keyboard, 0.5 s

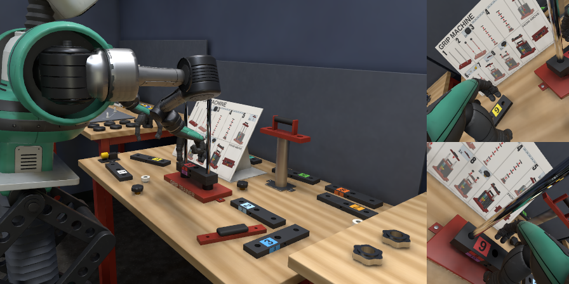R -69 385 1203, 9 100 -5, 80 -4 60, 65, tips 15 7 124, 23 87 126, 6 87 125, -10 40 66, -21 39 59. L -248 343 1374, 0 100 0, -81 0 -59, 64, tips 15 -7 124, 24 -86 125, 6 -87 125, -10 -40 66, -21 -39 59. Base. Camera 483, 0 25 97, 100 -2 0

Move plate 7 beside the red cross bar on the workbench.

R> a36 r47 s62 i1 q7 j1 x1
